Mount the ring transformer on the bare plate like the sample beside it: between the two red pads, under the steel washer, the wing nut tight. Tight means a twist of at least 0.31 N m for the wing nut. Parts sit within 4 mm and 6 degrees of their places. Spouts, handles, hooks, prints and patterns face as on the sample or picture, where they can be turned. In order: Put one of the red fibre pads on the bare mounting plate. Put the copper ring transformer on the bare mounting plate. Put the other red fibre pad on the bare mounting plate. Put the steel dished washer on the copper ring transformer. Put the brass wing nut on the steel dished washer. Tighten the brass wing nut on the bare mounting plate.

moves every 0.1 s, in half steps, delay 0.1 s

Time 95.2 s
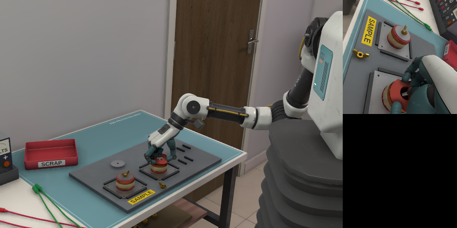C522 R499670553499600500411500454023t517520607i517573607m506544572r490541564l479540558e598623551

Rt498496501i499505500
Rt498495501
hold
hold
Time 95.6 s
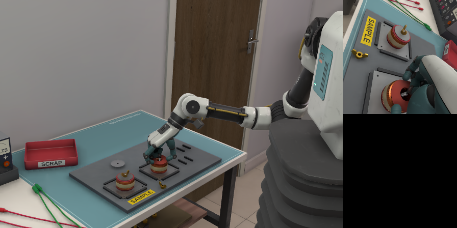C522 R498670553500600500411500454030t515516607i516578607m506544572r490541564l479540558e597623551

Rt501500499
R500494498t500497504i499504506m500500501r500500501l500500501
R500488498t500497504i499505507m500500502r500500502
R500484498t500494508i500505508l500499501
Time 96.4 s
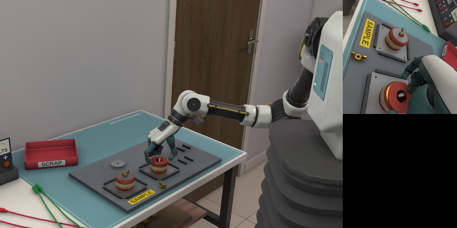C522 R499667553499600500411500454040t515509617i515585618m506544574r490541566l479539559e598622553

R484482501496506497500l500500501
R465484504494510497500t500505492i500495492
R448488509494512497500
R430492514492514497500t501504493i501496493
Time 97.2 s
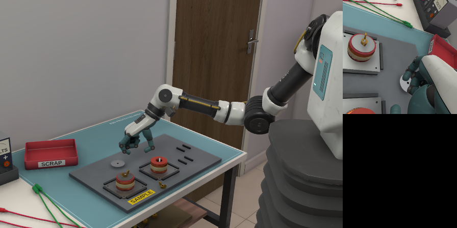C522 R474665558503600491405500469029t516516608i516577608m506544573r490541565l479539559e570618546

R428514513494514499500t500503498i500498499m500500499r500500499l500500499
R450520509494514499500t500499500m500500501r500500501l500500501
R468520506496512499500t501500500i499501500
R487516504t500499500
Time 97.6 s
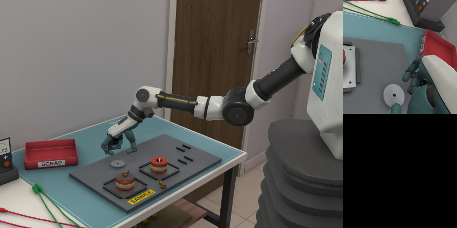C522 R462669560504599485402501478027t516517607i516575607m506543574r490540566l479539559e556610542

R496504499500502502500
hold
R502496498
hold
R502506498t499496503i499504503
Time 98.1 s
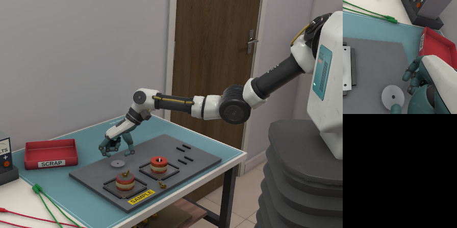C522 R462670560503599485402500479027t516517607i516576607m506543574r490540566l479539560e555610542

R502524498
R504532499t500497502
R504526499t500499500
R502516498
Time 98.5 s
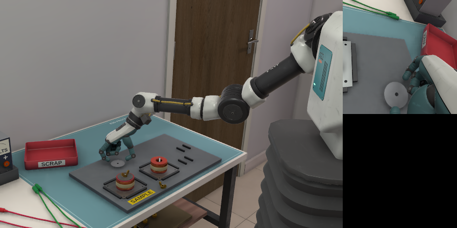C522 R462676560503599485402500479033t515514609i515580610m506543574r490540566l479539560e553609541

R503510496
R503504496t501505497i501495497
R503502496
R500502498t501505498i501496498
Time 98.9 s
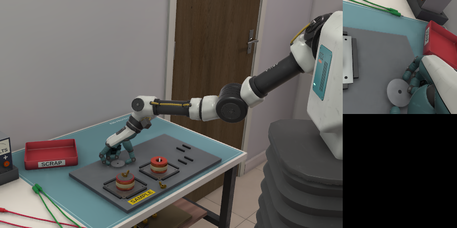C522 R462678560503599485402500479029t516516607i516577608m506543574r490540566l479539560e552608541

Rt500501500
Rt500503500i501496499m500500499r500500499l500500499
Rt500504499i501494498m500500497r500500497l501500497
hold
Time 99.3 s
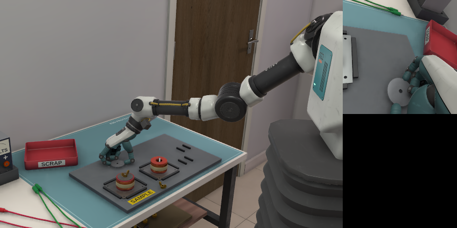C522 R462679560503599485402500479027t516518606i517576607m506544573r490540565l479539559e552607541

Rt500505499i500495499m500500497r500500497l501501497
R505494497m500500497r500500497l501500497
R505486497m500500497l500500498
R502480498m500500497r500500497l500500498
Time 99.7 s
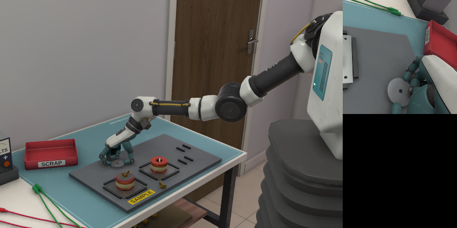C522 R462678560503599485402500479025t516519606i516575607m506544569r490540561l479539555e553608541

R502476498t500502500m500500497l500501498
R502472498
R502472498m500501498r500501499l500501499
R500476498
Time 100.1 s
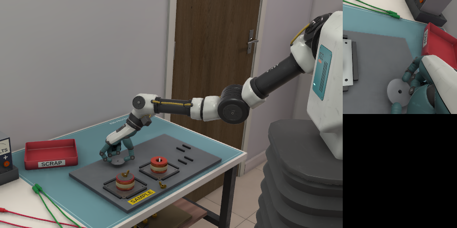C522 R462674560503599485402500479025t516519607i516574607m506544566r490540559l479540553e555610542

R500484498
R502492498
hold
hold
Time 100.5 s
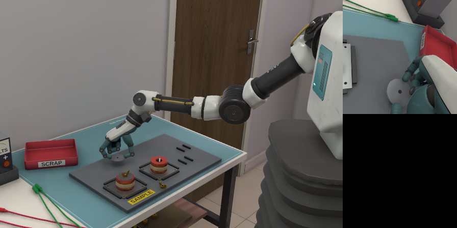C522 R462672560503599485402500479025t516519607i516574607m506545565r490541558l479541553e555610542

hold
R515492497500500498500
R530488493500498498500
R544484492500496500500
R557480490
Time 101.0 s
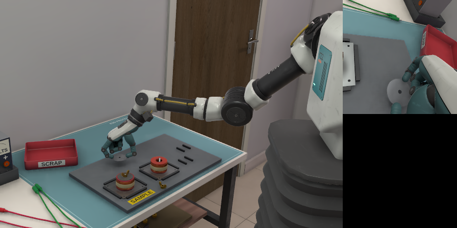C522 R465671560504599485402501478025t516519607i516574607m506545565r490541558l479541553e561614543

R572476487500496500500
R582474485500494500500
R588474486498494500500
R586476485498496500500
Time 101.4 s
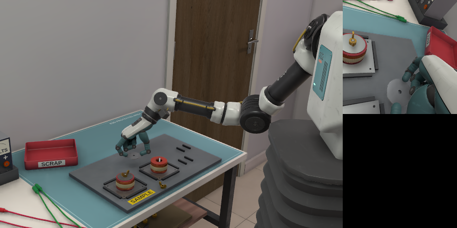C522 R480667557504599486403500475026t516519607i516575607m506545565r490541558l479541553e580620549

R576482485498496500500
R561488487498494500500
R545494490t500504499r499501499
R532500494
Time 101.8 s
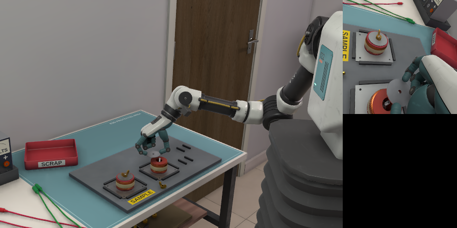C522 R494664555504599485404500472026t516519607i516575607m506545565r490541558l479541553e592620555

R515502495500498500500m500500499r500501498l500501499
R505498497
hold
R500498500500500498500
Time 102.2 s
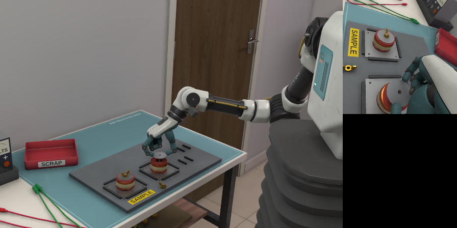C522 R498664554504599485404500471026t516519607i516575607m506545564r490542556l478542552e597619557

hold
hold
hold
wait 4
R498500500
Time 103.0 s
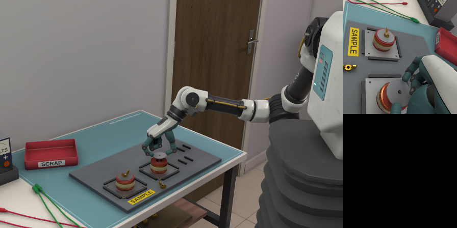C522 R498665555505599485404501471026t516519607i516575607m506545564r490542556l478542551e597619557

R498504500500500502500
R498506498
R500506498
R500504498
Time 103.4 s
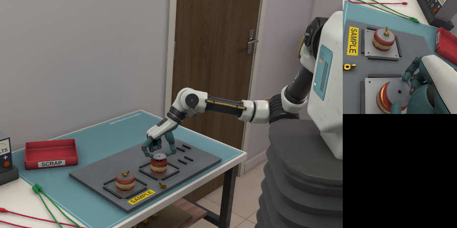C522 R498666555504599485404500471025t516519607i516575607m506545564r490542556l478542551e596620556

R500502498
R500500498
Rm500500501r500500501l500500501
hold
hold
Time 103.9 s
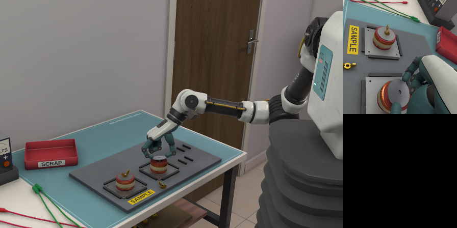C522 R498667555504599485404500471025t516519607i516575607m506545565r490542557l478542552e596620556

R500502498
R500508498i501496500
R500508498t500503499i501497500
R498506498t500502499
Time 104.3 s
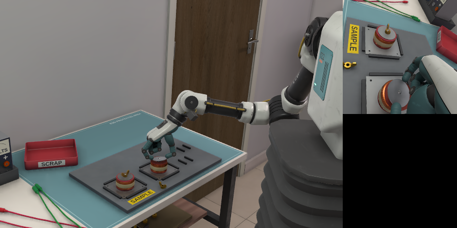C522 R498668555504599485404500471025t516519607i517574608m506545565r490542557l478542552e596620555

Rt500501500i500499500
Rt499499500i499501499
Rt498497501i499503499
Rt499496502i499504501
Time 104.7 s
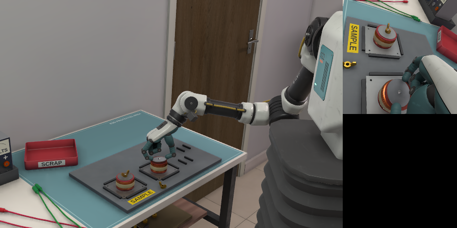C522 R497669555504599485404499471026t516518606i516575607m506545565r490542557l478542552e596621555

hold
R500498498
Rt501499501
Rt500496504i500503503m500500502r500499502l500499501
